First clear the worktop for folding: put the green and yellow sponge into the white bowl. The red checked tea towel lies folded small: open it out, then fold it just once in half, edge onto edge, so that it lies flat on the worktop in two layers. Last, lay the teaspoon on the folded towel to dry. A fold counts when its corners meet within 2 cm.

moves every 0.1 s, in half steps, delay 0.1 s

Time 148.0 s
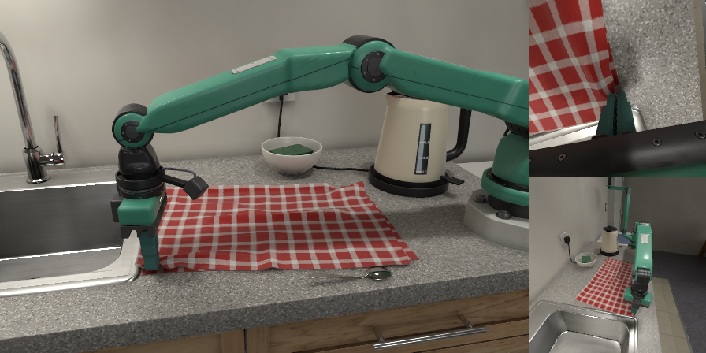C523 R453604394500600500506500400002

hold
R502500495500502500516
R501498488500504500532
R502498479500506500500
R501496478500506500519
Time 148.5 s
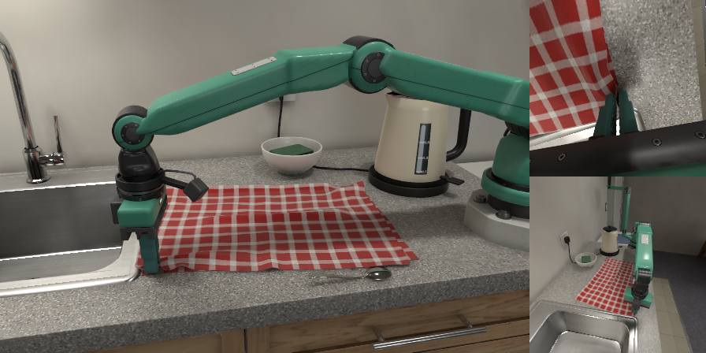C523 R453604392500600500505500400027

R505488478
R510476482
R525460491
R538448501
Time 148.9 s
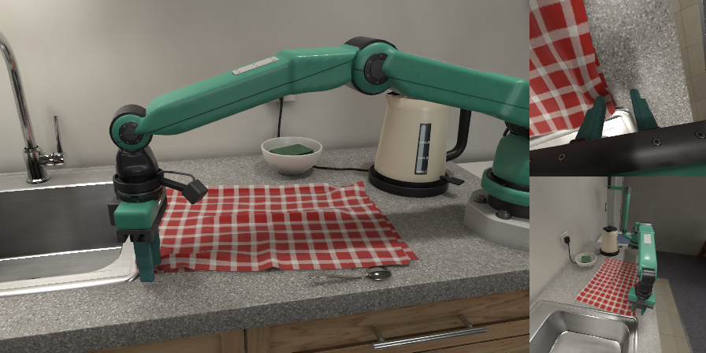C523 R454602389500600500502500400035

R547440507
R549440511
R536458508
hold
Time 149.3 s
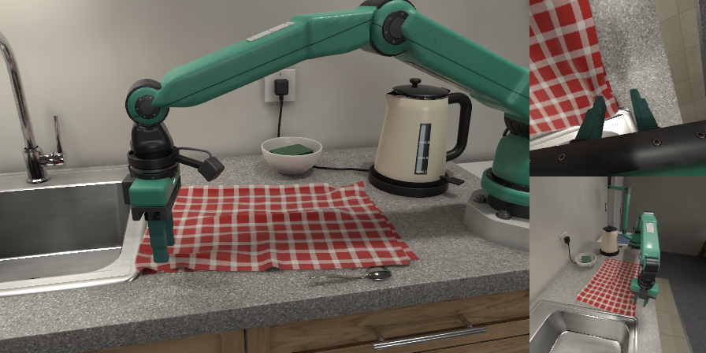C523 R461592390500600500502500400035

hold
hold
hold
R537496505501496497464
R573490511501492497500
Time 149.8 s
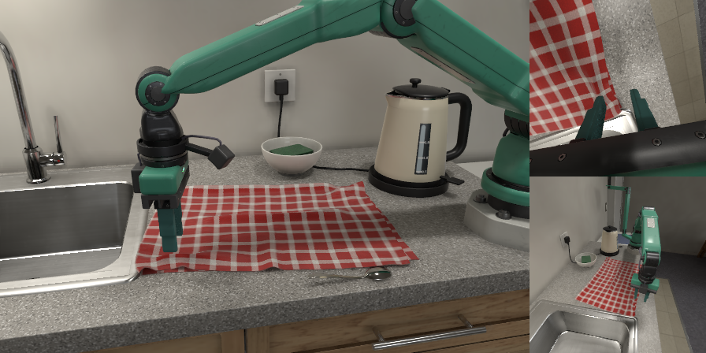C523 R463590390500600500502500400035

R608486515500488496500
R623486515500484496500
R632488515502482495500
R635490516501480493500
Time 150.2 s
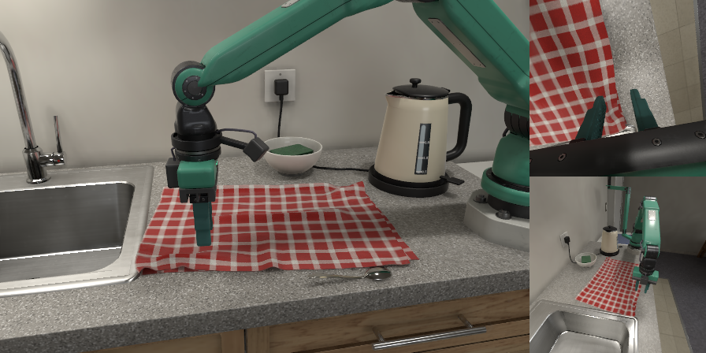C523 R480588393502600500510500400035

R636492515501480493500
R636494515501480493500
R636500514501480493500
R635504512501480493500
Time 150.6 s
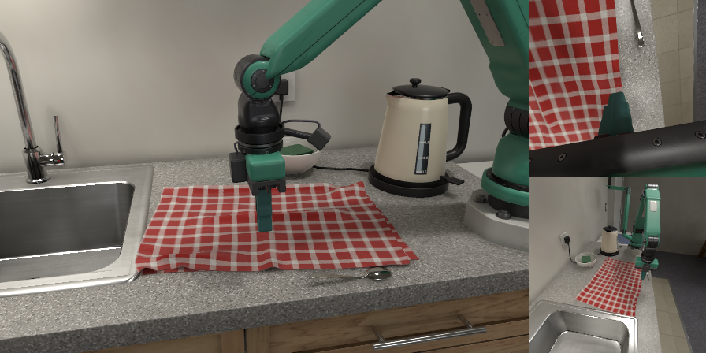C523 R500587395504600501520500402000

R636510509501478493500
R636516509501480493500
R635520507502480495500
R632524506502480495500
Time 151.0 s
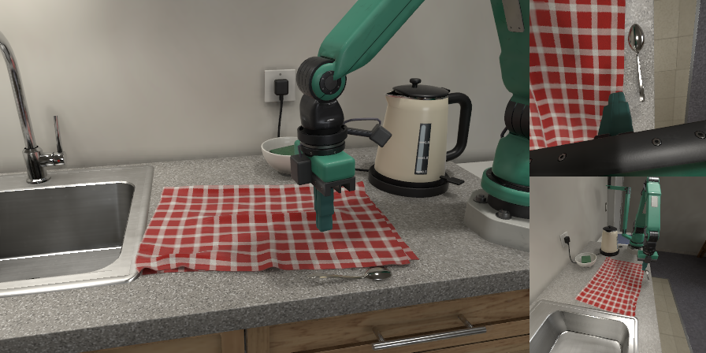C523 R523588397507600503532500405000

R631526504502480495500
R631530504504484494500
R605524505502488495500
R562516505
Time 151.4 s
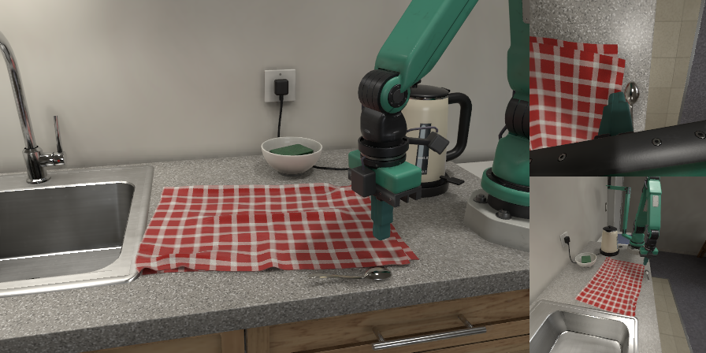C523 R546593397510599504542500409000

hold
hold
hold
hold
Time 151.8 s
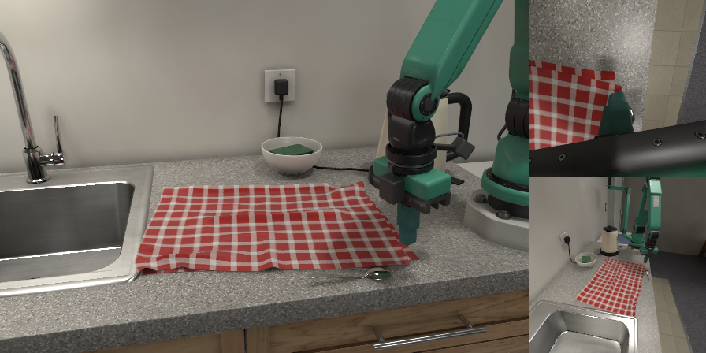C523 R554595398511599505545500411000

hold
R499516498
R499534498
R499548498
R499550498
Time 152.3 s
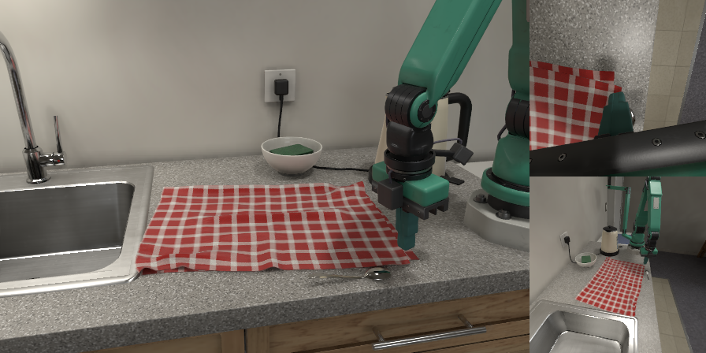C523 R554598398511599506545500411000

R499542498
R500532500500500500500
hold
R500508500500498500500
